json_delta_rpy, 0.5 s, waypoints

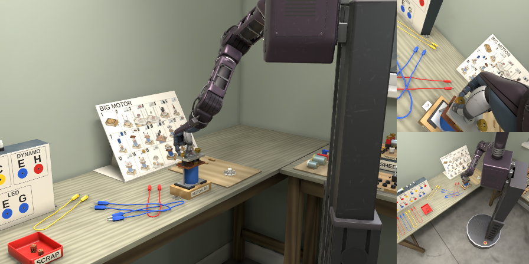R 383 -245 149, 0 0 -100, 90 -43 0, 9, tips 15 24 105, 13 54 106, 5 38 53, -8 36 47, -18 35 43. Base. Camera 84 1118 599, 17 -95 -26, -98 -18 0

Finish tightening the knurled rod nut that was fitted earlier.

{"arm": {"position": {"x": -1.6, "y": -2.3, "z": 0.0}, "rotation": {"roll": 0.0, "pitch": 0.0, "yaw": 36.2}, "grip": 0.07, "thumb": {"thumb_x": -2.2, "thumb_y": 0.6, "thumb_z": 0.2}, "index": {"index_x": 0.0, "index_y": -3.6, "index_z": -0.2}, "middle": {"middle_x": 0.0, "middle_y": -1.0, "middle_z": 9.1}, "ring": {"ring_x": 0.0, "ring_y": -3.0, "ring_z": 8.0}, "little": {"little_x": 0.0, "little_y": -3.0, "little_z": 7.0}}, "base": {"forward": 0.1, "left": 0.2, "turn_left": 0.0}}
